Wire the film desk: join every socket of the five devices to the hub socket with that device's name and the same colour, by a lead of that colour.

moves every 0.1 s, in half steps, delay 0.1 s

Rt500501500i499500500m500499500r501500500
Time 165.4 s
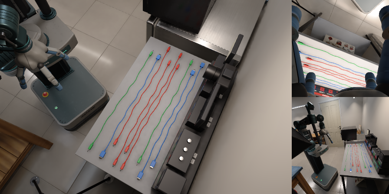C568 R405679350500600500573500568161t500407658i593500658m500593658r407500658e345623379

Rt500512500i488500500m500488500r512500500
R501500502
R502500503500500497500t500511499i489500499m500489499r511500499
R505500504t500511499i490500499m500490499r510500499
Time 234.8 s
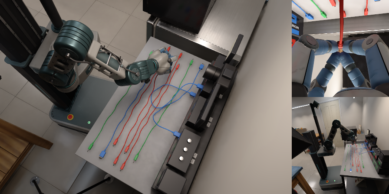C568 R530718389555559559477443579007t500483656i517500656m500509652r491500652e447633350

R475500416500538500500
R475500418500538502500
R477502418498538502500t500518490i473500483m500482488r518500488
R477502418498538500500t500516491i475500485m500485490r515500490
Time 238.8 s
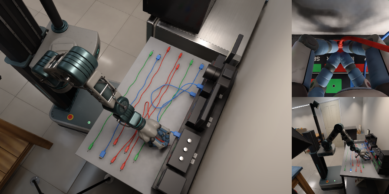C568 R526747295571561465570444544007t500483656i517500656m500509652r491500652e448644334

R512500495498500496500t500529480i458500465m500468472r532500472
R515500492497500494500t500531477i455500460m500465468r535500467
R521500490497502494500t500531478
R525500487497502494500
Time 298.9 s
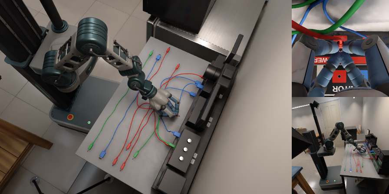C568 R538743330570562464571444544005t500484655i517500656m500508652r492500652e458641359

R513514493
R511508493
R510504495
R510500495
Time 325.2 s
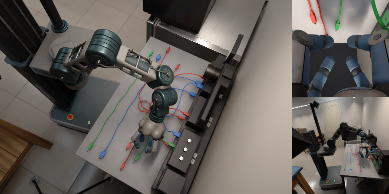C568 R501729288473584452533461414040t500471657i530500657m500529657r471500658e467643350

R488510483502518498500
R493506491502510498500
R498502496
hold
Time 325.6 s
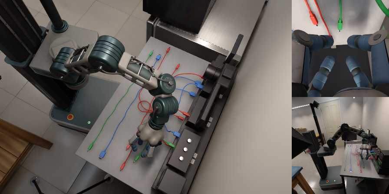C568 R499731285469585457522463410040t500471657i530500657m500529657r471500658e470645346

hold
R498504498496500502500r501500499
R495508494494500505500t500504499i492500498m500493498r509500497
R495516492489500509500t500499500i499500500m500500501r501500500
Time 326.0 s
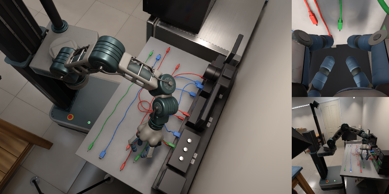C568 R498731285468584456523461411039t500471657i530500657m500529657r471500657e470646346

R493524489483502512500t500507497i490500496m500490496r511500496
R490534485478502516500t500500501i502500501m500502501r497500501
R488540483474502519500t500499501
R488544483472500519500
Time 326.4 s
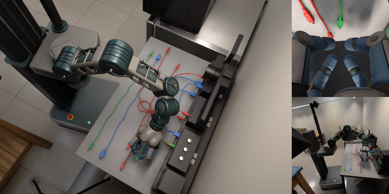C568 R496737282460574446526453416032t500474656i525500656m500524656r476500656e477651347

R488548483476500519500
R491550489483500514500
R495548492489500507500
R498536498
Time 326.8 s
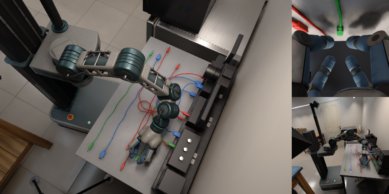C568 R494747279452560436532444423037t500472657i528500657m500528657r472500657e487665349

R498524500498500500500
R500512500
hold
hold
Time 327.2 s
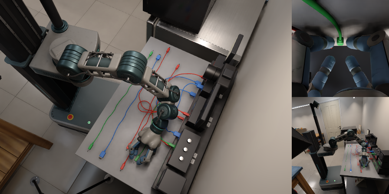C568 R494751278452559435532443424036t500473657i527500657m500528657r472500657e489669349

R500506500t500510500i489500500m500489500r511500500
R500508500
R500508500t500511500i489500500m500488500r511500500
R500506500t500504498i493500496m500492496r508500496e496514496
R500508500t500516489i473500482m500475483r525500483e500510498
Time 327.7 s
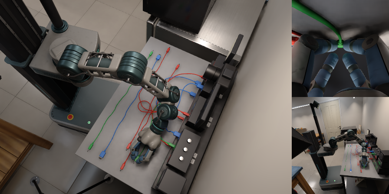C568 R494752278452559435532443424018t500481658i519500658m500518658r482500657e489670349

R498510498t500528479i458500464m500462466r538500467e502506498
Rt500530477i456500460m500464465r536500466e500504498
R500504500t500529479i457500461m500466468r534500468
Rt500528480i457500462m500467469r533500469
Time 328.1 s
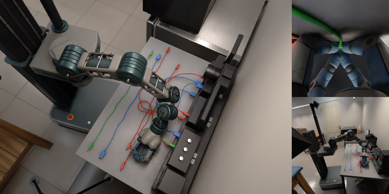C568 R494752278452559435532443425006t500483654i516500655m500508651r492500651e489671348

R500500500
R500490500
R500476500
R500450502t500524484i462500469m500472476r528500476
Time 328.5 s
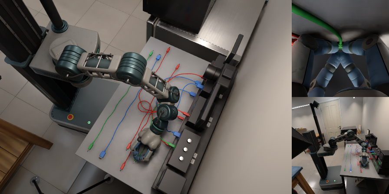C568 R494752278452559435532443424006t500483654i516500655m500508651r492500651e488671348

R500430502t500519489i468500477m500478483r522500483
R500410500500494500500t500514492i475500484m500484489r516500489
R498402498500488500500t500511495i480500488m500489493r511500493
R494412497500476500500
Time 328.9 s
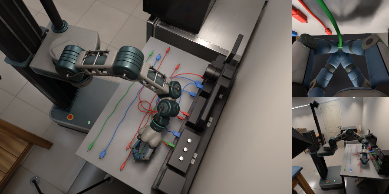C568 R494738278453559434533443425007t500483655i516500655m500509651r491500651e485661350

R494430497500468500500
R494450497500464500500
R496466496500462500500t500515492i477500486m500486490r514500491
R495478494500462502500t500518490i473500482m500481487r519500487
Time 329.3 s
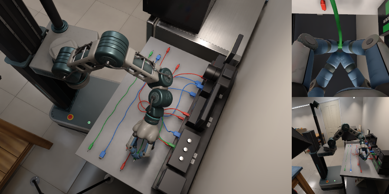C568 R493722278468559426548443434008t500482655i517500655m500509652r491500652e472645352

R493484495502462500500t500521487i468500477m500476482r523500482
R494490497502462500500m500477483r523500483
R494492497502464500500
R495496494502462500500t500520489i469499478e429478492
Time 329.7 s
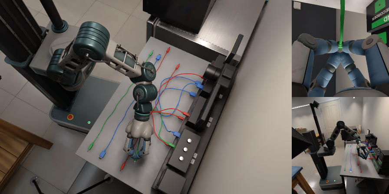C568 R493719276490560420565443449007t500483655i516500655m500508651r491500651e457636353

R493498495502462500500t500515493i476499485m500485490r515500490
R491498495500462500500t500517491i473499482m500482487r518500487
R495500494500462500500t500521488i468499477m500477483r523500483
R495502494502462500500t500518490i473499482m500481487r519500487
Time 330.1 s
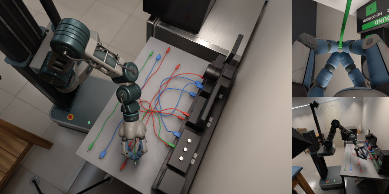C568 R492718275515560421578444472007t500482655i516500655m500509652r491500651e440631350

R493502493502462500500t500521488i468499477m500477483r523500483
R495504492502462500500t500524485i464499472m500473478r527500478
R497506494502462500500t500527482i460499467m500469473r531500474
R499508492502462500500t500529479i457499462m500466469r534500469
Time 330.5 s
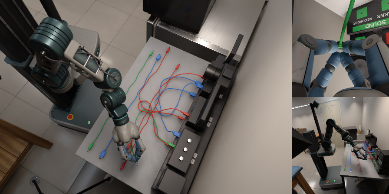C568 R492719274533561427582444491007t500483655i516500655m500508651r491500651e430629348

R499510490502460500500i457499462
R501514488502460500500i458499462
R503518488502462500500t500528480i458499462
R509524487500462500500
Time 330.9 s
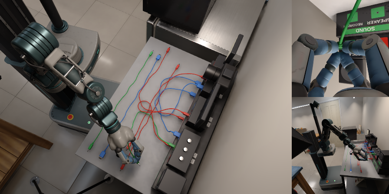C568 R492721273551561440582444513006t500483654i516500655m500508651r492500651e420629343

R512532485500462500500
R518544480502462500500
R524556477502466500500
R530562479500476500500
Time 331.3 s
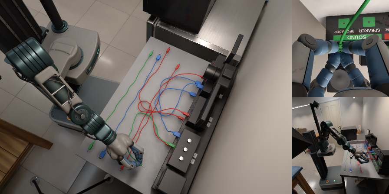C568 R495728270565561456576444535006t500483654i516500655m500508651r492500651e417635332

R530562481500486500500
R523548488502492500500
R513530491
R506512495t500526482i460499465m500469472r531500472
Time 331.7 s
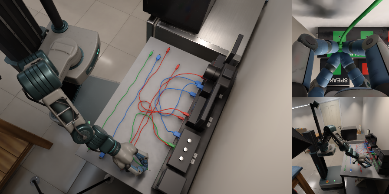C568 R501739267570562465571444544006t500483654i516500655m500508651r492500651e422644321

Rt500522486i465499473m500474479r526500479
Rt500517491i472499481m500481486r519500487
Rt500512494i479498487m500488492r512500492
Rt500511495i480498488m500489493r511500493
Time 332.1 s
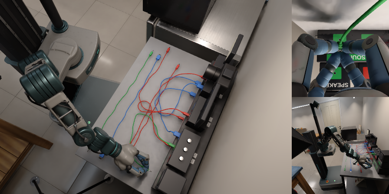C568 R502741266571562465570444544007t500483655i516500655m500508651r491500651e423646320

R502504500t500512494i480498488
R506508497i480498488
R510514495i480498488
R512522495i480498488
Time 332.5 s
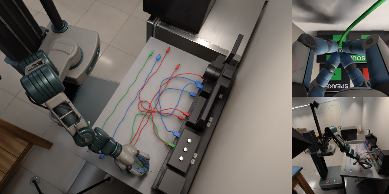C568 R503742266571562465570444544008t500482655i516500655m500509652r491500652e424646320

R513524493i480498488
R515518492i480498488
R513512495i480498488
R512506495i480498488
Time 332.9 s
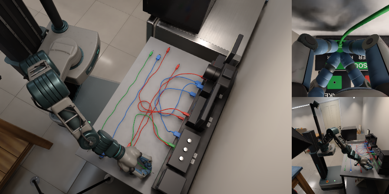C568 R506746265571562465570444544008t500482655i517500655m500509652r491500652e427650317

R509502493i480498488
R510500495i480498488
R510500495i480498488
R512500495i480497488
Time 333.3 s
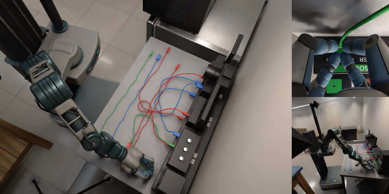C568 R508747263571562465570444544008t500482655i517500655m500509652r491500652e429651317

R511500493i480497488
R515502492i480497488
R521502490498500500500t499516492i475497484m500483489r517500489
R523500489498500498500t499519488i470498479m500479484r521500484
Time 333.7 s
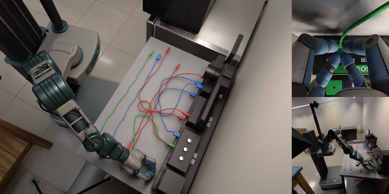C568 R510747262570562465571444543008t500482655i517500655m500509652r491500652e430652316

R525498487498500496500t499522486i466498475m500474480r525500480
R529500485498500496500t499525484i462498471m500471476r529500476
R525500487t500528481i459500465m500468471r532500472
Rt500529480i458500463m500466469r534500469
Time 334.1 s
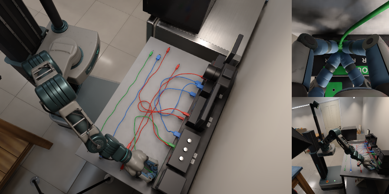C568 R512747261570562465571444544006t500483654i516500655m500508651r491500651e432653315

hold
Rm500467469
hold
R521500490t500522486i466500474m500473478r527500478
R510500495t500508496i487500493m500490494r510500494e496510500
R500500500t500499500i501500500m500501500r499500500
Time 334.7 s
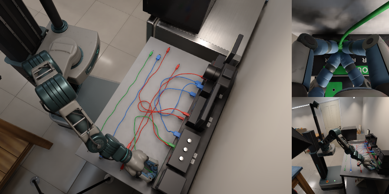C568 R512747261570562465571444543006t500483654i516500654m500508651r492500651e432653315

R498502502t500497500i503500500m500503500r497500500
R496502504t500496500i504500500m500504500r496500500
R489498509t500491501i509500501m500512502r488500502
R475488515t500489502i511500502m500514504r486500504
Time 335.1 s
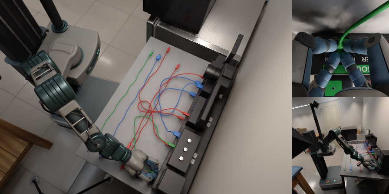C568 R512747261571561464570444544015t500479654i520500655m500512652r487500652e431653316

R458472521t500491503i508500502m500513504r487500504
R442464526500502500500t500498502m500509503r492500503
R437460533502512502500i501500501r495500502
R442462536502524504500
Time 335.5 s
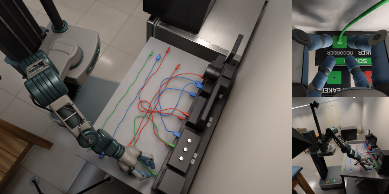C568 R503742266571560464570444544040t500468657i529500657m500527656r473500656e424647320

R457470531505532508500
R474480521505536508500
R485488512505538508500
R489490509507538507500
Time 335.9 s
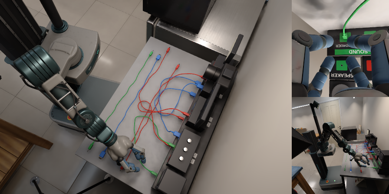C568 R493736271560564452579445527040t500470658i530500657m500529657r471500657e422636331

R491492507507540507500m500501500
R492494505507540505500
R494494505507538505500
R494494505507538505500
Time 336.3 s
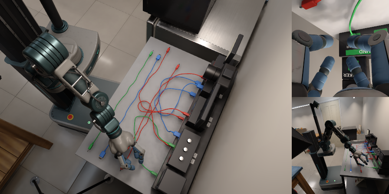C568 R490734273542569441586448501041t500470658i530500657m500530657r471500657e429633339

R494494505507540505500
R494496505507540505500
R494496505506538503500
R494496505508538503500e529508507
